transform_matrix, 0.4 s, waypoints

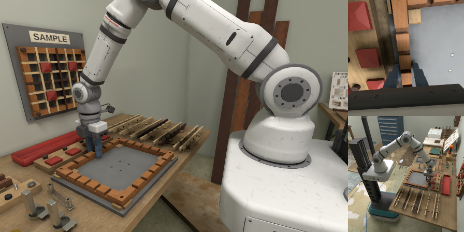R 631 19 24, 0 0 -100, -99 14 0, 30. Base. Camera 163 481 361, 31 -90 -31, -94 -33 1
matrix: -0.142 -0.990 0.003 0.631 -0.990 0.142 0.004 0.019 -0.005 -0.003 -1.000 0.024; gripper: 0.030
base: 0.000 0.000 0.000

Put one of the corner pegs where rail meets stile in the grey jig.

matrix: -0.142 -0.990 -0.005 0.635 -0.990 0.142 0.000 0.020 0.000 0.005 -1.000 0.058
